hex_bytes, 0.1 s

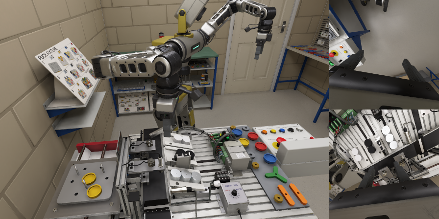R 0 370 485, 0 100 0, -22 0 -98, 54. L 526 323 1083, 0 100 0, 53 0 85, 110. Base. Camera 1485, -2 53 85, 100 4 0

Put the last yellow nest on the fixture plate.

9077718387FB7F97C6827800800800800800800000800800800
